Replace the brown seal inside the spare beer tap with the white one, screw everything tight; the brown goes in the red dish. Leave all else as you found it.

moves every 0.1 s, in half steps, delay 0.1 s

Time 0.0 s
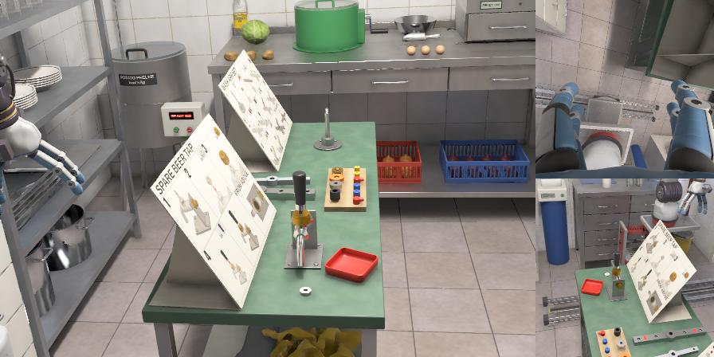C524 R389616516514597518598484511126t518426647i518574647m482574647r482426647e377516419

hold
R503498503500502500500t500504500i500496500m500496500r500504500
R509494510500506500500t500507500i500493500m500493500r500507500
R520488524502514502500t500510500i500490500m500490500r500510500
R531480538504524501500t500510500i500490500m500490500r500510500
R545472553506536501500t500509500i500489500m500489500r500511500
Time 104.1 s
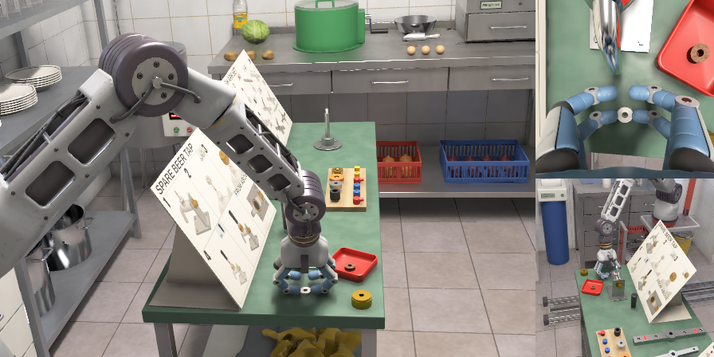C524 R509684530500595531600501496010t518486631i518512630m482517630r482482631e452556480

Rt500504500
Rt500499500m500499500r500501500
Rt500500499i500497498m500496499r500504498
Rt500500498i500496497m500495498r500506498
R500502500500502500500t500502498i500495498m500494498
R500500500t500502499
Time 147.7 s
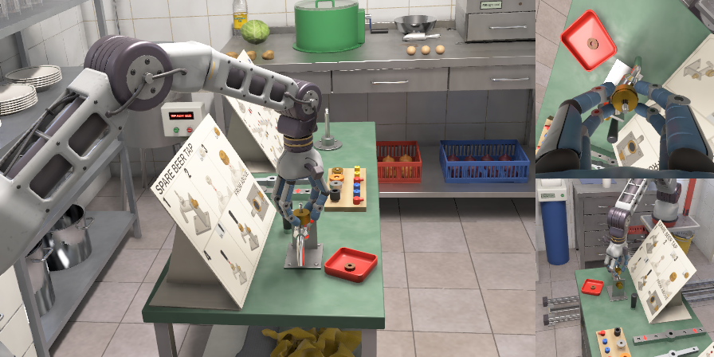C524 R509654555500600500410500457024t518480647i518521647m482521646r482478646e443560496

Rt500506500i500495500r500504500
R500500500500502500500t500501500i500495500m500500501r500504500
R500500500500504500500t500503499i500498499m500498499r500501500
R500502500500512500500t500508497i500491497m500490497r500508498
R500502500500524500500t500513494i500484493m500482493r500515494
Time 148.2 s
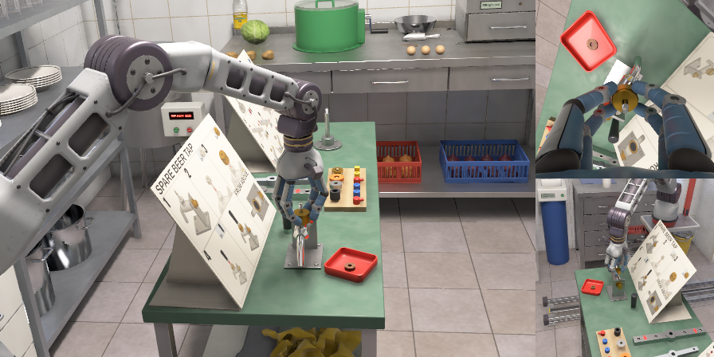C524 R509654555500600500408500460018t518483647i518517647m482520647r482480647e443560496

R500500500500546500500t500516493i500480491m500479491r500519492
R500500500500570500500m500480492
R500500500500594500500t500512496i500484494m500484494r500514495
R500498500500610500500t499509497i500488496m500487496r500510497
R500498500498620500500t499510496i500487495m500486495r500511496
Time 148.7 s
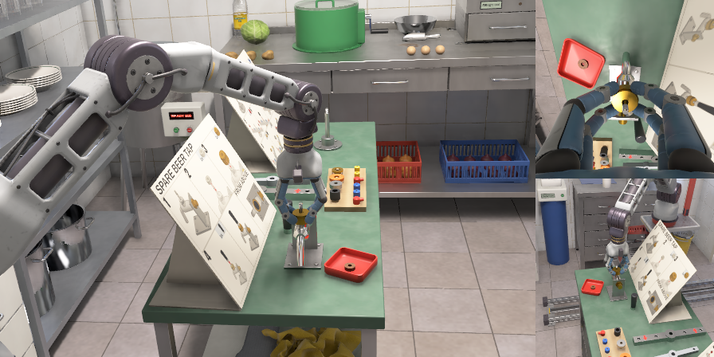C524 R509655555500600500403500525015t519485646i518516646m482518646r482483646e443559496

R500500502498622500500t499512495i500484494m500484494r500513495
R500500502500622500500t500513495i500482493m500481493r500515494
R502500502500622500500t500514494i500481492m500481492r500516494
R502500500500622500500t499514494
R502500500498622500500
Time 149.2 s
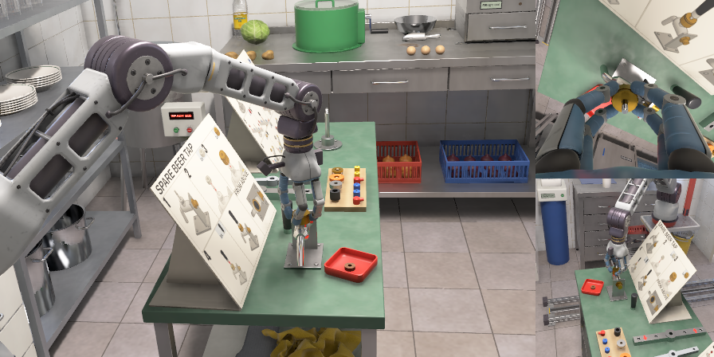C524 R509655555500600500476500597015t520485646i518516646m482517646r482483645e443560496

R502498500498622498500
R502500500498622498500
R502500500500622498500
R502498500500622500500
R502498498500620500500
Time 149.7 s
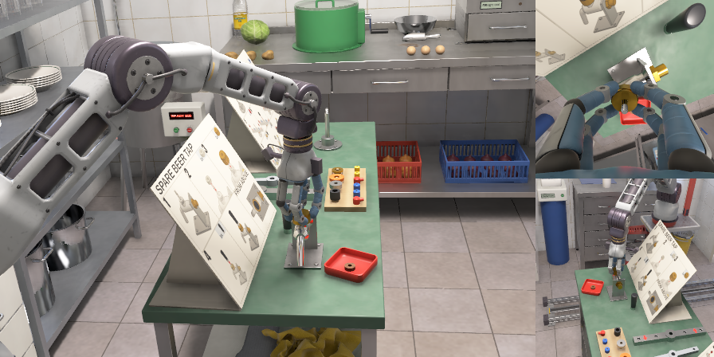C524 R509655555500600500574500567015t519485646i518516646m482517646r482483646e443560496

R502500498498620500500
R502500498498622500500
R502500498498622500500
R502498498498622498500
R502498498498622498500
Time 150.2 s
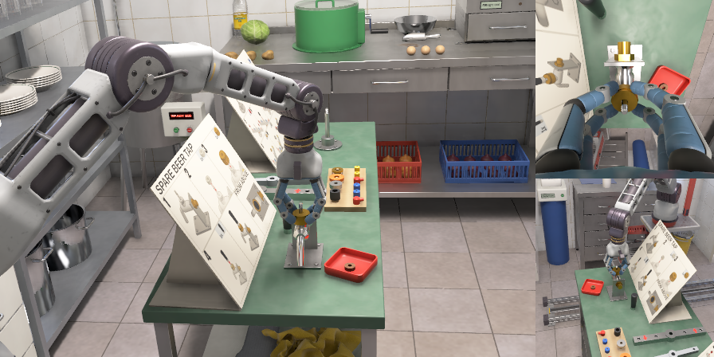C524 R509655555500600500594500467015t519485646i518515646m482517646r482483646e443560496

R502500498498622498500
R500500498500622500500
R500500498500622500500i501482492m501483493r501516493
R500498498498622500500
R500498498498622500500
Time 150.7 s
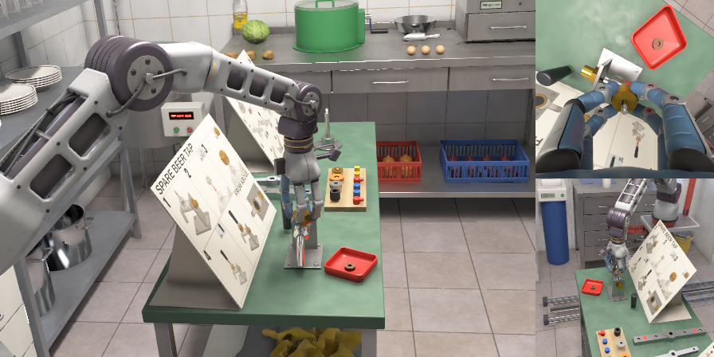C524 R509655555500600501515501401015t519485646i518515646m482517646r482483646e443560496

R500500500498618500500
R500498500498596500500i501482492m501483493r501516493
R500498500498568500500i501482492m501483493r501516493
R500498500500536500500t499512495i501485494m501485494r501513495
R500498500500514500500t499509496i501488495m501488496r501510496
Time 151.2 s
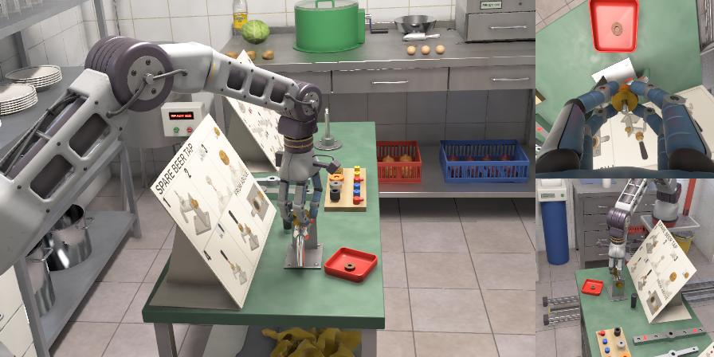C524 R509655555500600500445500416015t519485646i518516646m482517646r482483645e443560496

Ri501488495m501488496r501510496
Ri502488495m502488495r502510496
Ri502487495m502488495r502510496
Ri502487495m502488495r502510496
Ri502487495m502488495r502511496
Ri502487495m502488495r502511496
Ri502487495m502488495r502511496
Ri502487495m502488495r502510496
Ri502487495m502488495r502510496
Rt498510496i502487495m502488495r502511496
Rt499505498i501494498m501494498r501505498
Rt501500500i500499500m500499500r500500501
Rt500499500i500501500m500501500r500499500
R500498500500498500500t500499500
R500498500500492500500i500501500m500501500r500499500
R500498500500482500500t500499500r500499500
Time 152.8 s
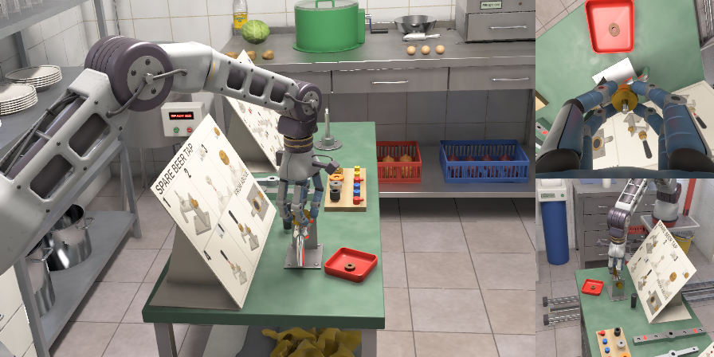C524 R509655555500600500445500416019t519483647i518518647m482519646r482481646e443560496

R500500500500464500500t500495500i500505500m500505500r500495500
R500500500500442500500t499490500i500508500m500509500r500491500
R500500500500418500500t499492500i500508500m500510500r500492500
R500500500500396502500i500504500m500505500r500496500
R500502500502382502500m500499500r500500501
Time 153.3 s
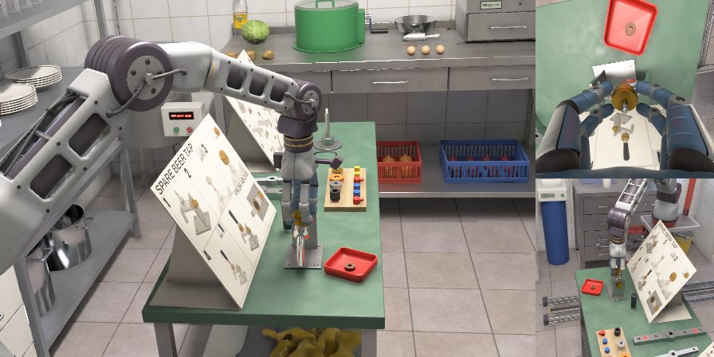C524 R509654555500600500491500400036t518474647i518526647m482528646r482473646e443560496

R500502498502376502500r500502500
R500500498502376500500t500501500
R500500500502376500500r500501500
R500500500502376500500
R500500500500374500500
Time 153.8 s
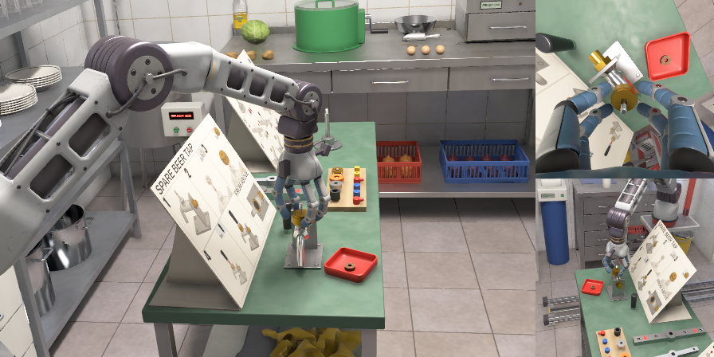C524 R509655555500600501584500446036t518474647i518526647m482526646r482474646e443560496

R500500500500374500500
R500500502500376500500
R500500500502376502500
R500500500502376502500
R500500498502376500500
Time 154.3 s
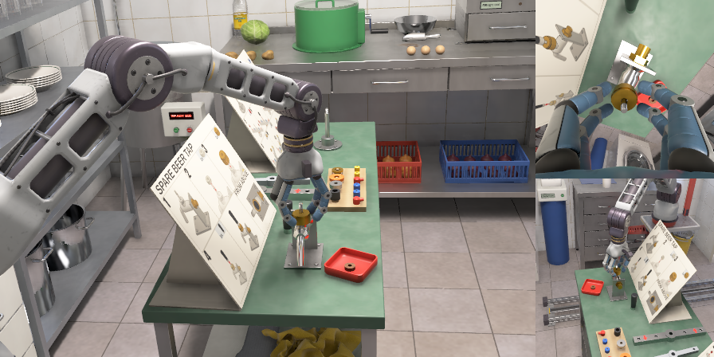C524 R509655555500600500586500551036t518475647i518526647m482526646r482474647e443560496

R500500500500374500500
R500500500500374500500
R500502502500376500500
R500500500502390500500
R500500500500416500500
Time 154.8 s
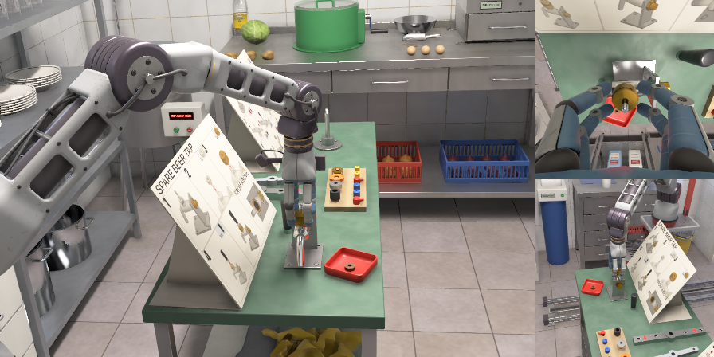C524 R509655555500600500494500600036t518475647i518526647m482526646r482474647e443560496

R500500500500448500500
R500500500500476500500
hold
hold
hold
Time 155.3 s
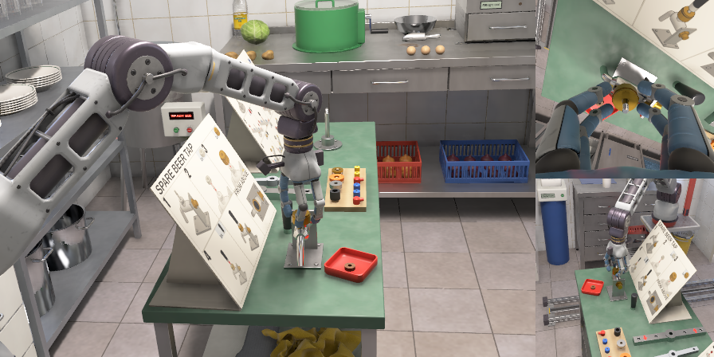C524 R509655555500600500462500593036t518475647i518526647m482526646r482474647e443560496

hold
hold
R500502500
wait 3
Rt500502500i500498500m500499500r500502500
Rt500505500i500495500m500496500r500505500
Rt500505500i500495500r500505500
Rt500505500i500495500m500496500r500505500
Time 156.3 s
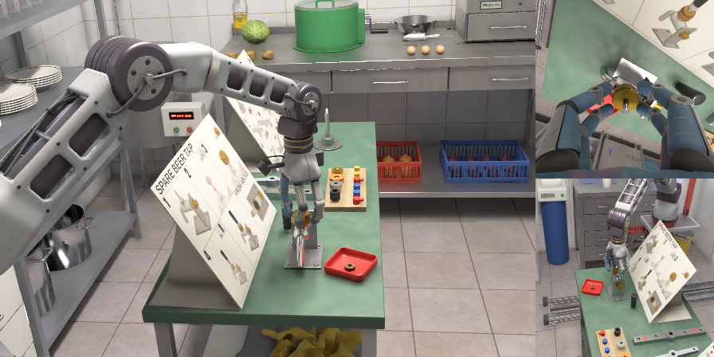C524 R509655555500600500462500593030t518478647i518524647m482524646r482477647e443560496

R500500500500502500500t500505500i500495500m500496500r500505500
Rt500505500i500495500m500496500r500505500
Rt500505500i500499500m500496500r500505500
R500500500500502500500t500500499m500499501r500505500
R500500500500512500500t500504499i500493498m500496499r500505499
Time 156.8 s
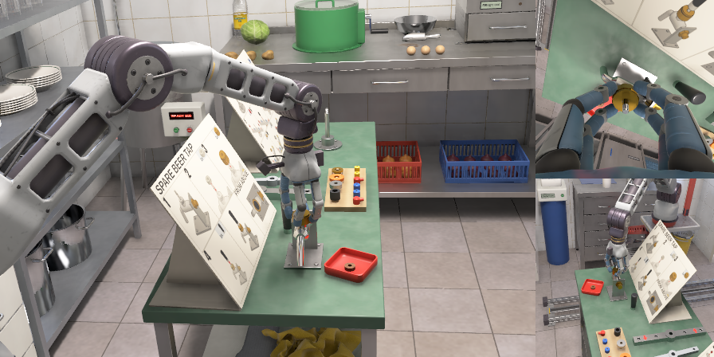C524 R509655555500600500464500593022t518483647i518521647m482520647r482483647e443560496

R500500502500526500500t500509496i500485494m500488495r500511495
R500500502500548500500t500511496i500483494m500485494r500513494
R500500500500568500500
R500500500500590500500t500511496r500513495
R500500500500606500500t500510496i500486495m500488496r500512495
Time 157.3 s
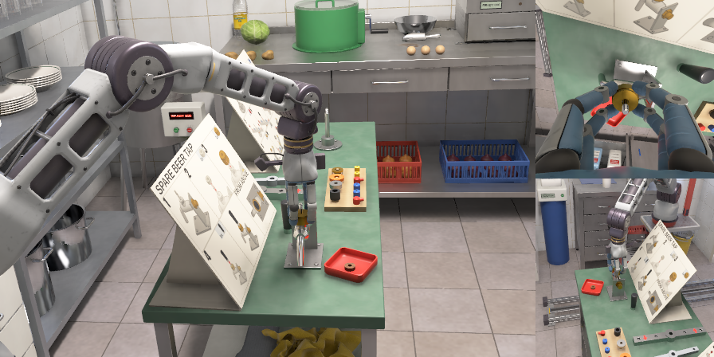C524 R509655555500600500511500599019t519484646i518518646m482518646r482484646e443560496

R500500500500612500500t500511496i500485495m500487496r500513495
R500498500498614500500t499512496i500483494m500485495r500515494
R502498500498614500500t499513495i500481493m500483494r500517493
R502500502498614498500t499514495i500480492m500483493
R502500500500614498500t499514494
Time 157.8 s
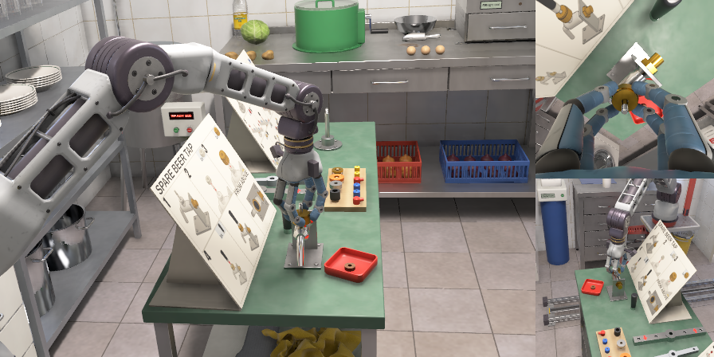C524 R509655555500600500590500544018t519484647i518517646m482517646r482485646e443560496

R500500500500614498500r500518492
R502500500500616500500
R502500500498616500500
R502500500498614500500
R502500500498612498500
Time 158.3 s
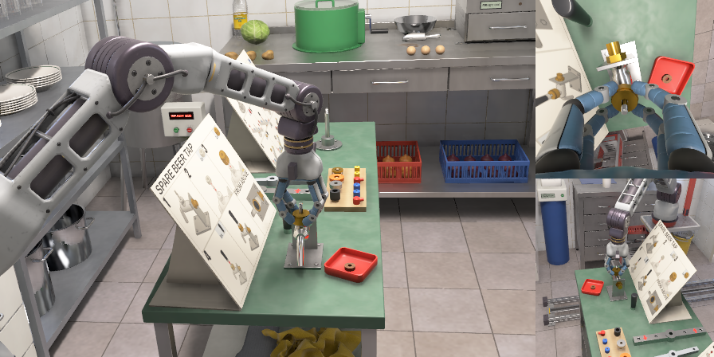C524 R509655555499600500585501447018t519484646i518517646m482517646r482485646e443560496

R502498500500602498500
R502498500500590498500
R502498500498576500500i500482493r500517493
R502500500498564500500
R502498500500550500500
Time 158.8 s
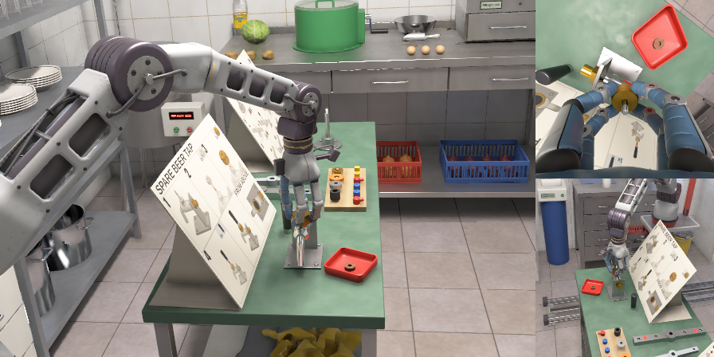C524 R509655555500600500528500404018t519483646i518517646m482517646r482485646e443560496

R502498500500538500500
R504498499500522500500
Rm501487495r501513494
hold
R506498499500504498500
hold
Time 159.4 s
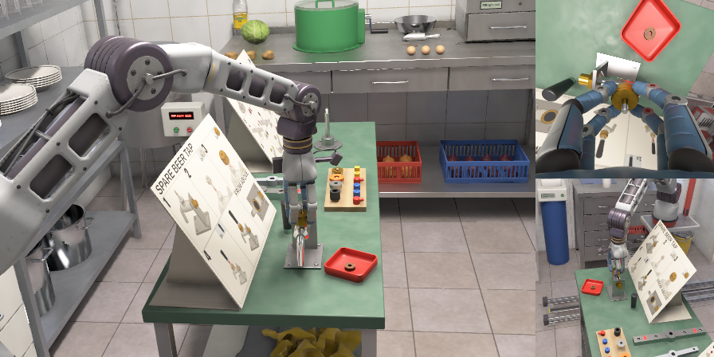C524 R508655555499600500512500401020t519482647i518518646m482514645r482487646e443560496

hold
Rt499512496i501485495m501491497r501510496
R506498499500502500500t500504499i500495499m500497499r500503499
Rt500499500i500501500m500501500r500499500
hold
Ri500501500m500501500r500499500
R506498501500500500500t500500499m500501500r500498500
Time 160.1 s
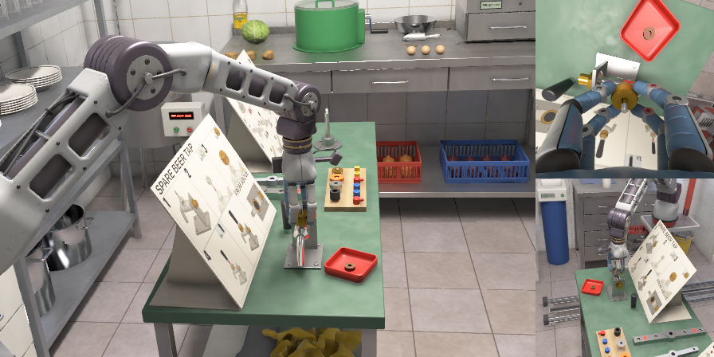C524 R508655555500600500512500401025t519480647i518520647m482516645r482487646e443560496

R506490501t500498500i500502500m500503500r500496500
R506480501t499494499i500506499m500509500r500488500
R506460501t499490500i500511499m500514501r500483500
R502450500500496500500i500509500m500515501r500482499
R499448504500476500500t500495500m500508501r500491500
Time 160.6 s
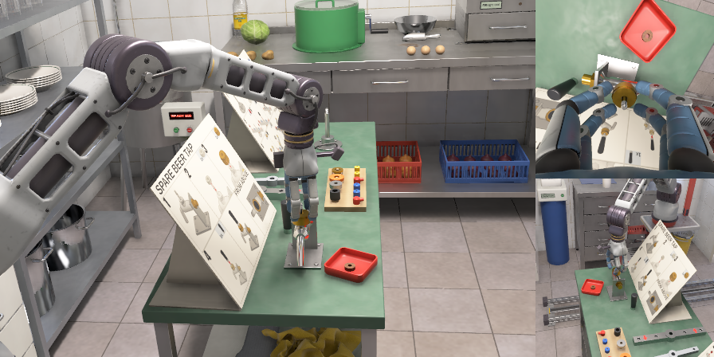C524 R509650555500600500512500401039t519472647i518527646m482525646r482474646e442558495

R498456511500452500500t500499500r500498500
R495466522500426500500
R493474530500410500500m500499500
R490486537500404500500
R489498543502402500500r500501500
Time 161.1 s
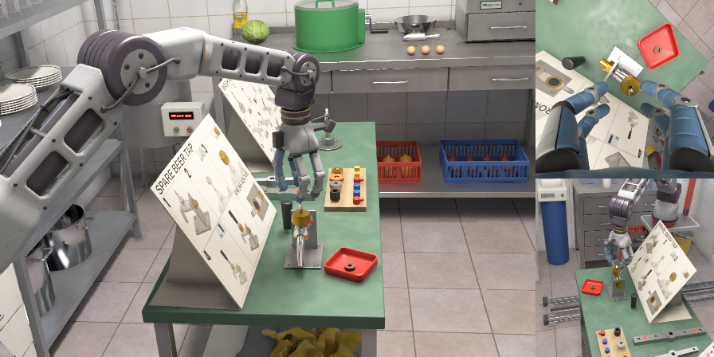C524 R508640560500600500563500422045t519470647i518531647m482531646r482469646e440559498

R484510549502400502500
R483520553500400502500
R483524553500402500500
R481526552502402500500
R482526547502402500500
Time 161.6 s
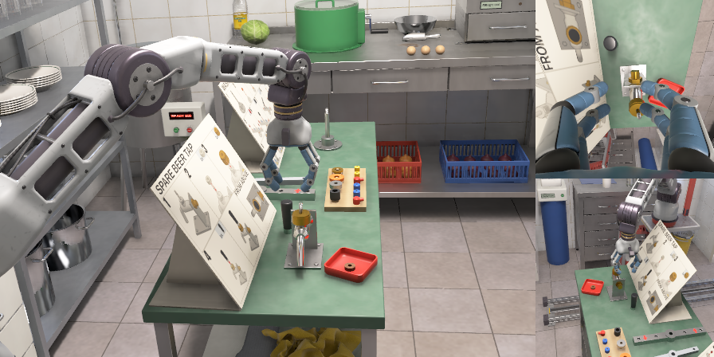C524 R504644573500600500600500499045t519470647i518531647m482530646r482469646e440567506

R482526547502402500500
R486526544500402500500
R485526542500400502500
R486528538500402502500
R489524533502408500500
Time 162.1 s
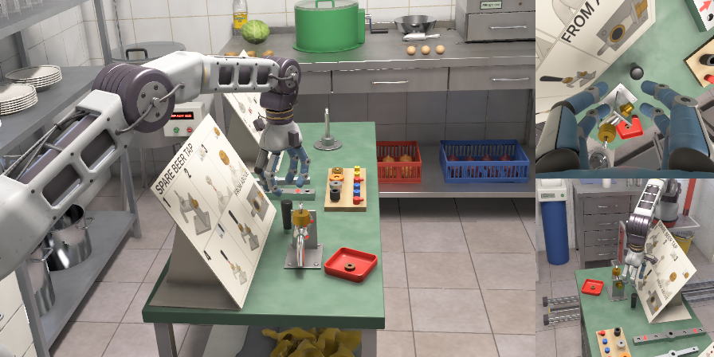C524 R500650584500600500565500576045t519470647i518531647m482530646r482469646e440577513

R492520528502422500500
R495516524500436500500
R498514517500456500500
R498508511500474500500
R499502504500488500500
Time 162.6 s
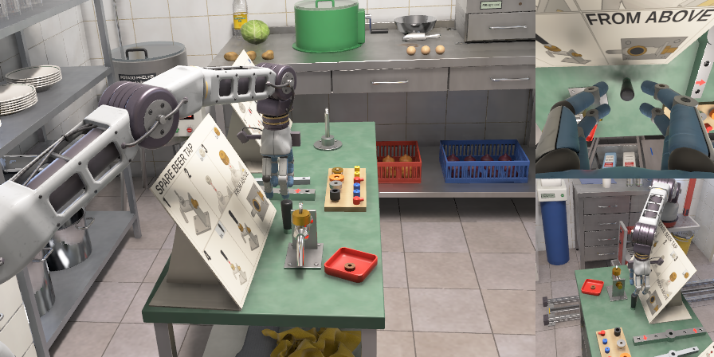C524 R498655590500600500513500599045t519470647i518531647m482530646r482469646e440584517

hold
hold
hold
hold
R500508498
R498516498502498502500
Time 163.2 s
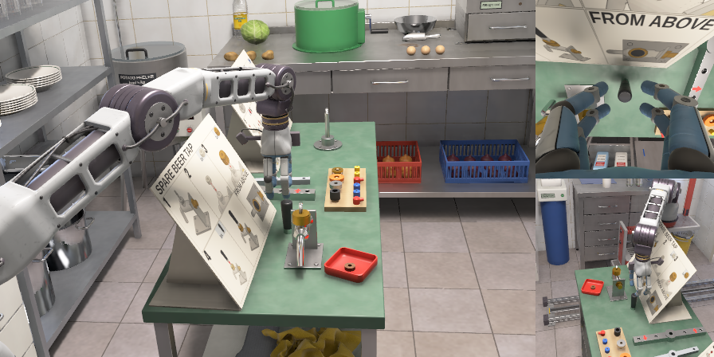C524 R498655590500600500510500600045t519470647i518531647m482530646r482469646e440585517

R496530501
R496540501
R498548500
R500546498
R500538500
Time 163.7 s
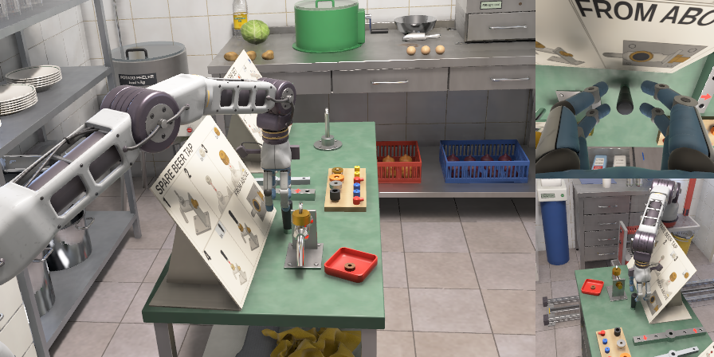C524 R497665591499600501509499600045t519470647i518531647m482530646r482469646e440586517

R500526500
R500518500
R500514500
R500508500
hold
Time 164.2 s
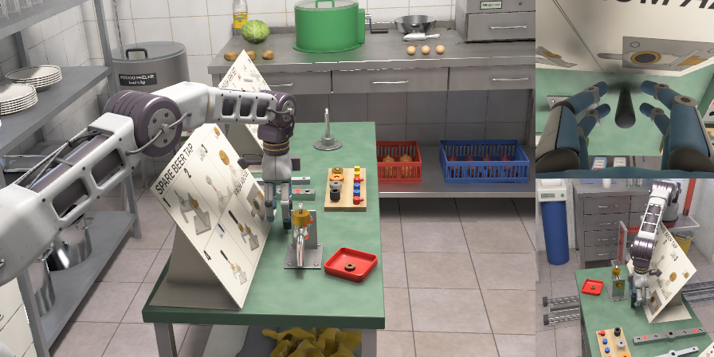C524 R497670591499600501509499600045t519470647i518531647m482530646r482469646e440588518

R500500500
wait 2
Rm500496502r500504502
hold
Rm500495501r500505501
Rm500493500r500507500
Rm500492499r500507499
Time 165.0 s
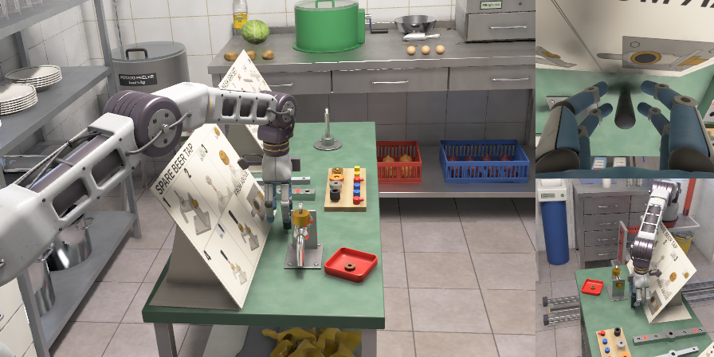C524 R497670591500600501509499600045t519470647i518531647m482526648r482474648e440588518

Rm500492499r500507499
Rm500492499r500507499
Rm500493499r500507499
Rm500492499
Rr500507499
Rm500493498
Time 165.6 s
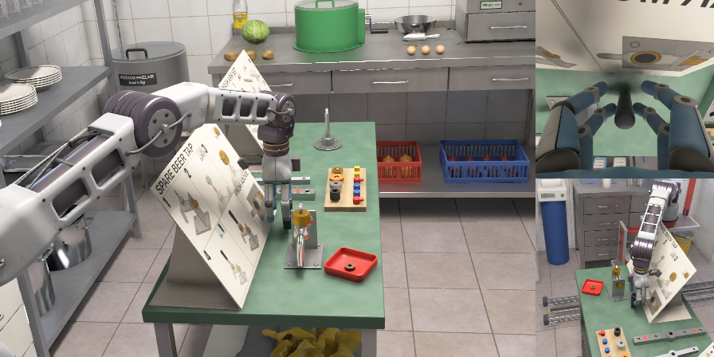C524 R497670591500600501509499600045t519470647i518531647m482519648r482480647e440588518

hold
Rr500507498
R500492500
R500480500500496500500
R502462498500484500500
R501450494500466500500
R503434485500444500500
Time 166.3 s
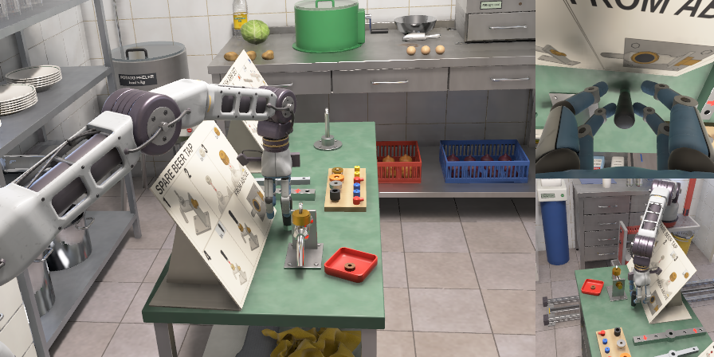C524 R497665590500600501501499600045t519470647i518531647m482518648r482480648e440585517

R504424474500424500500
R511418458500410500500
R518420443500402500500
R522426425500400500500
R527434414502398500500
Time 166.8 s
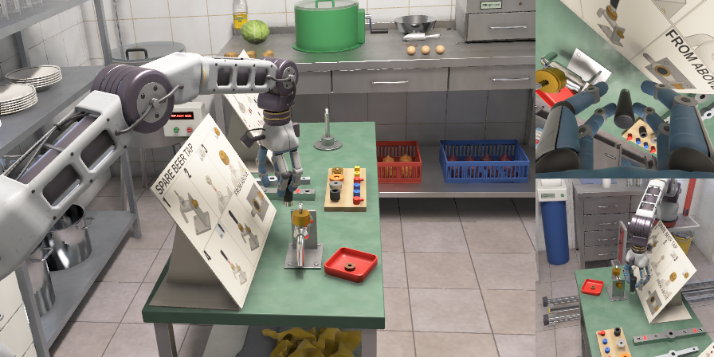C524 R500646580500600500434500575045t519470647i518531647m482518648r482480648e439568508

R530438407500398500500
R532442408500400500500
R530450417500404500500
R527460428500410500500
R522478446500422500500
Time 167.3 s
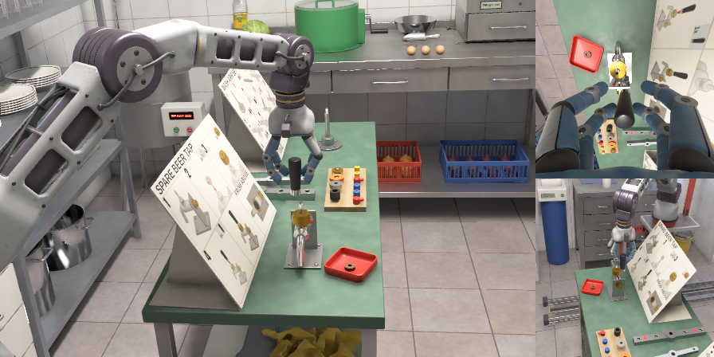C524 R508631558500600501400500498045t519470647i518531647m482518648r482480648e439553494

R518494463500436500500
R512506481500456500500
R505510493498474500500
R502508498498488500500
hold
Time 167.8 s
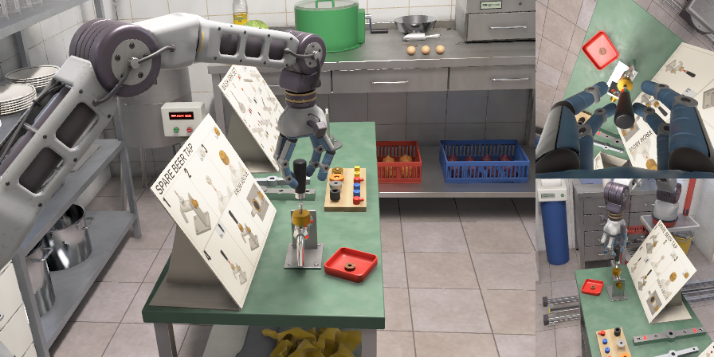C524 R511631551500600500410500456045t519470647i518531647m482518648r482480648e440553491

hold
hold
hold
R500506502
R498512502502500500500
R498518500
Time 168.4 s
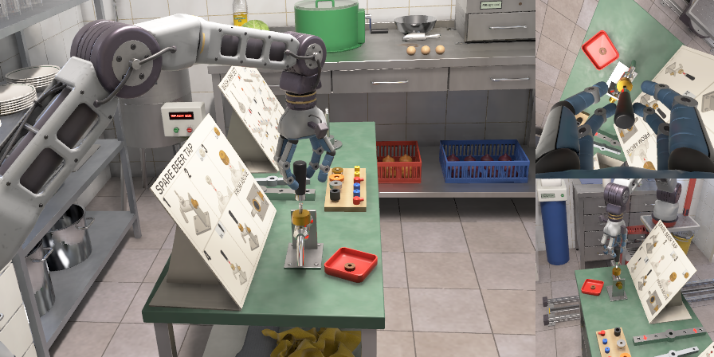C524 R511632551500600500410500456045t519470647i518531647m482518648r482480648e440553491

R500516498
R502518500
R500514500
R498508500
R500502500
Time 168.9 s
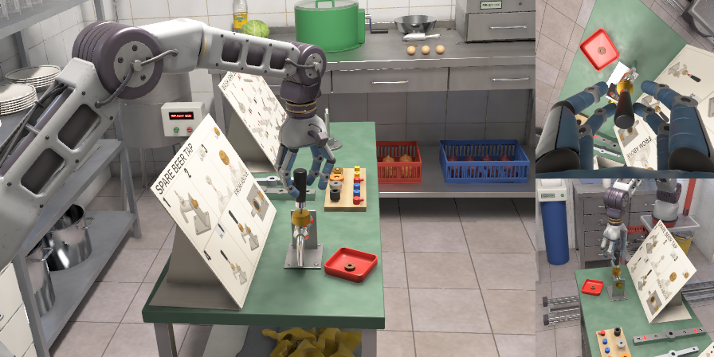C524 R511636551500600501410500456045t519470647i518531647m482519648r482481648e441553491

hold
hold
R500502500500510500500
R498502498500524500500
R493502497498548500500
R489502498498570500500
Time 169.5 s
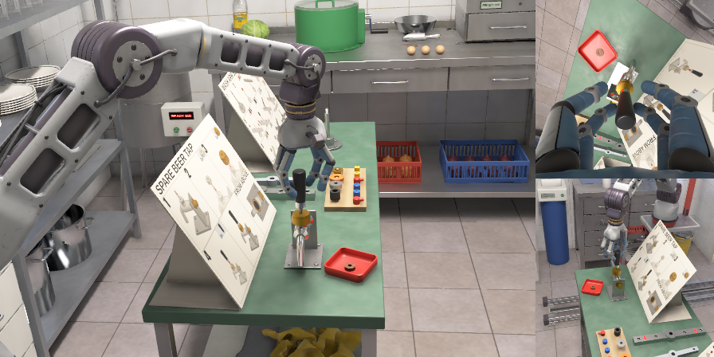C524 R510636551500600501404500472045t519470647i518531647m482519648r482481647e440553491

R486502501498594500500
R484500502500610500500
R483502506498620498500
R484502510498622500500
R487502513498622500500
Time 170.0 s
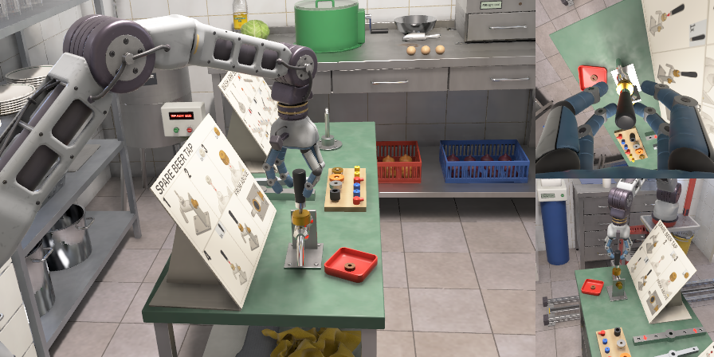C524 R506636551500600500421500562045t519470647i518531647m482519648r482481647e438550491

R489500515500622500500
R494500518500622500500
R498500519500622500500
R502502518498622500500
R504502518498622500500
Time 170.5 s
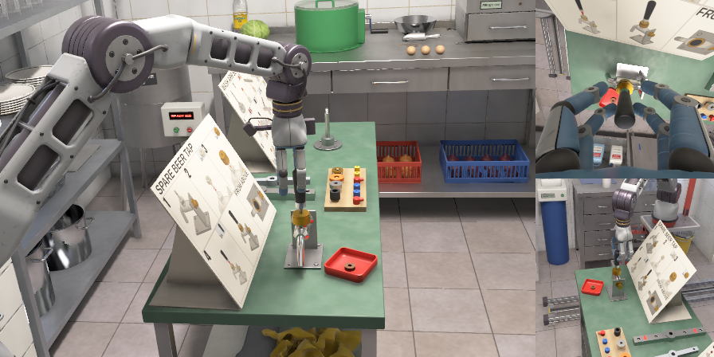C524 R505636556500600500517500599045t519470647i518531647m482519648r482481648e437552494

R508502517500622500500
R511500514500622500500
R515500511500622500500
R516502509500622500500
R517500504500622500500
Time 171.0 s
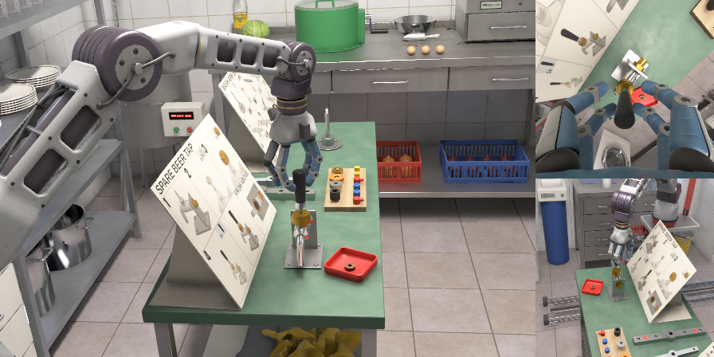C524 R508636559500600500595500531045t519470647i518531647m482519648r482481648e440556496

R519500502500622500500
R518500498498622500500
R517500494498622500500
R516500490500622500500
R513500487500622498500
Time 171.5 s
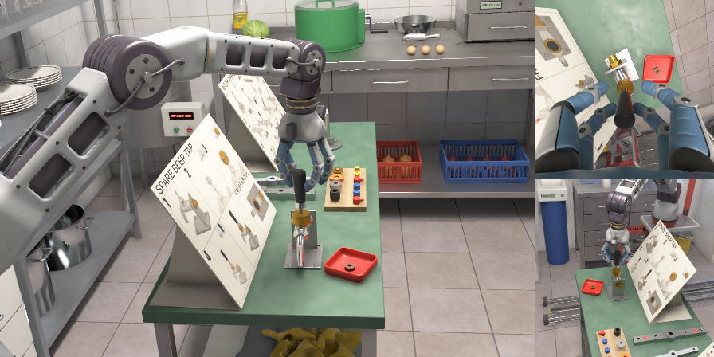C524 R512636558500600500572501431045t519470647i518531647m482519648r482481648e443559496

R509500484498622498500
R507500484498622500500
R502500483500622500500
R500500482500618500500
R496500484500596500500
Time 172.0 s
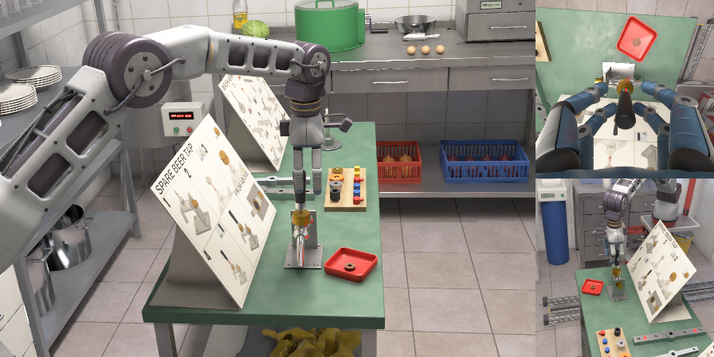C524 R513636554500600501474501403045t519470647i518531647m482519648r482481648e443557493

R498500490498568500500
R499500494498536500500
R500500498500514500500
hold
hold
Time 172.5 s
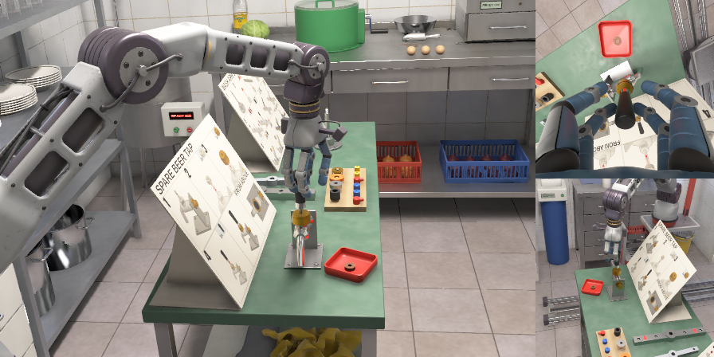C524 R513636552500600501445501417045t519470647i518531647m482519648r482481648e442555493

Rm500495499r500505499
Rm500498500r500502500
Rm500501500r500499500
R502500500500498500500t500499500i500501500
Rt500498500i500502500m500501500r500499500
R500500502500496500500
R500500502500488500500t500499500i500501500r500499500
R501500504500476500500t500501500i500499500
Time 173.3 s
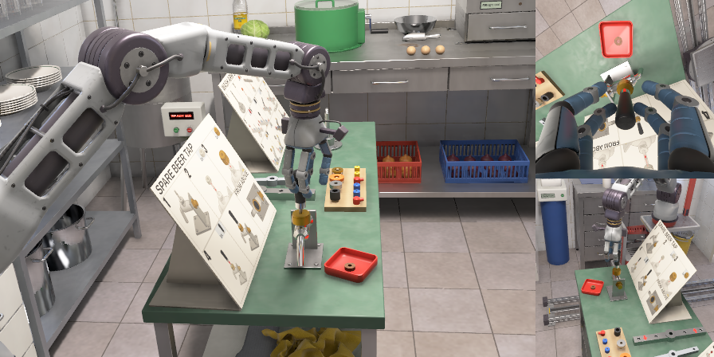C524 R513636553500600501449501414049t519468647i518532647m482521648r482479648e442556493

R502500508500454500500t500502500i500498500
R503502512500430500500t500503500i500497500m500502499r500498499
R503502514500406500500t500503500i500496500
R502500516500390500500i500497500m500502499
R496500517502380500500m500504500r500496500
